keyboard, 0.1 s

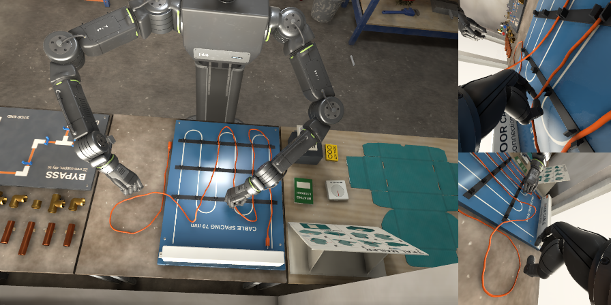R -242 974 354, -8 97 -23, 94 0 -35, 12, tips 14 22 91, 15 57 91, 5 36 63, -8 34 55, -18 33 50. L 112 1101 346, -2 91 -42, 100 1 -3, 0, tips 15 -30 91, 16 -44 92, 6 -37 54, -8 -36 48, -18 -35 44. Base. Camera 1137, 8 89 46, 100 -9 0

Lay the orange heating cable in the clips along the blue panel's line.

R> x1 L> f4
